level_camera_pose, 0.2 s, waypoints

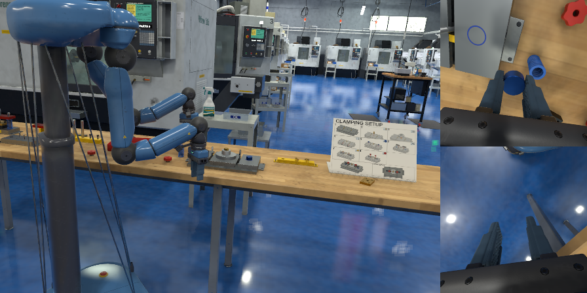R -70 541 1456, 0 100 0, -55 0 84, 38. L -142 471 1900, 5 100 3, -99 5 14, 30. Base. Camera 600, 1 27 96, 100 -5 0
R482635614500600500445500584038 L464618725505600503401505514030 B500500500

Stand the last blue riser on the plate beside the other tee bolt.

L476618718501600500401501517021
